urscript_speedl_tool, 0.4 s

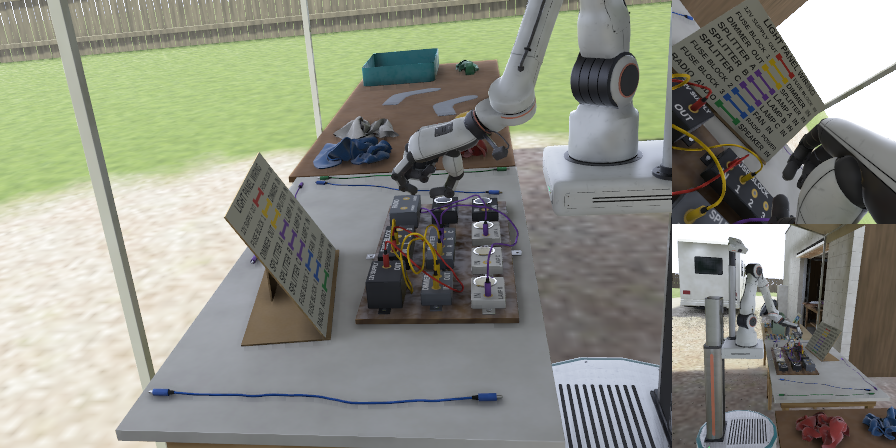R 134 528 1490, -20 92 35, -96 -24 10, 10, tips 25 44 154, 25 89 157, 9 61 105, -14 58 93, -30 55 84. Base. Camera 687, -4 36 93, 99 11 0

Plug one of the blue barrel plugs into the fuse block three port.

speedl(in_tool([-0.161, 0.053, 0.116, 0.28, -0.04, 0.67]), a=5)
rq_move(236)
set_thumb([0.000, 0.000, 0.000])
set_index([0.000, 0.000, 0.000])
set_middle([0.000, 0.000, 0.000])
set_ring([0.000, 0.000, 0.000])
set_little([0.000, 0.000, 0.000])
set_base([0.000, 0.000, 0.000])
